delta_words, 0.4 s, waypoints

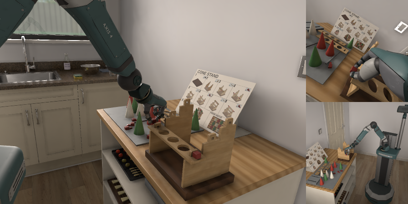R 15 323 782, -5 96 28, 88 -9 47, 5, tips 16 33 124, 16 61 125, 7 45 64. Base. Camera 473, 1 31 95, 100 -4 0

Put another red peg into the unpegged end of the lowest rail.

R right 5 down 2 near 11 tipnear 1 close 5t500513496i502488496m500500499 B500500500
